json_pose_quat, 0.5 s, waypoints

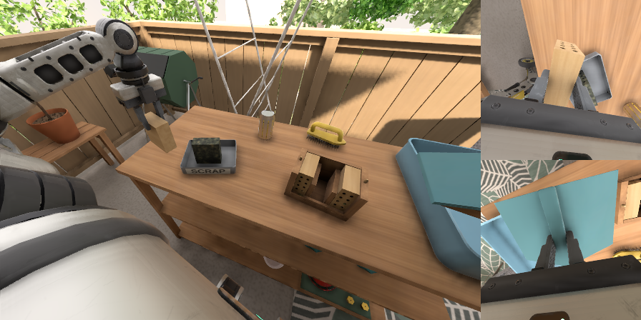R 500 -279 271, 0 0 -100, -5 100 0, 20. L 327 495 196, 0 1 -100, 99 -12 0, 40. Base. Head 33 45. Camera 109 43 464, 59 38 -71, 54 -84 0
{"right": {"position": [0.500, -0.279, 0.271], "rotation": [0.001, -0.027, 1.000, 0.001], "gripper": 0.020}, "left": {"position": [0.327, 0.495, 0.196], "rotation": [0.005, -0.747, -0.665, -0.003], "gripper": 0.040}, "base": [0.000, 0.000, 0.000], "head": [0.568, 0.794]}

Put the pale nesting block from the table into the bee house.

{"right": {"position": [0.500, -0.279, 0.272], "rotation": [0.002, -0.027, 1.000, 0.001], "gripper": 0.000}, "left": {"position": [0.356, 0.402, 0.238], "rotation": [0.000, -0.514, -0.858, -0.001], "gripper": 0.029}, "head": [0.566, 0.792]}
